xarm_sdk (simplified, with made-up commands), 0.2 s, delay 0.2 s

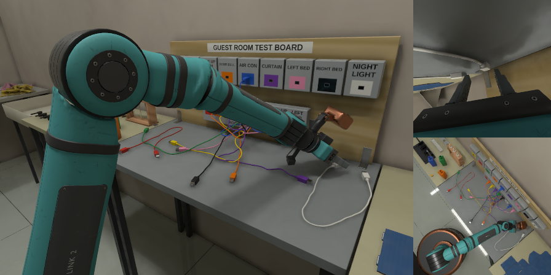R 940 11 33, 76 -31 -58, 38 92 0, 53. Camera 208 -393 446, 47 79 -39, 85 -53 -5
arm.set_servo_cartesian([939.9, 10.8, 33.2, -179.9, 54.8, 157.7])
arm.set_gripper_position(408)

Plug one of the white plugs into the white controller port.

arm.set_servo_cartesian([942.2, 9.8, 16.3, -179.9, 55.8, 157.9])
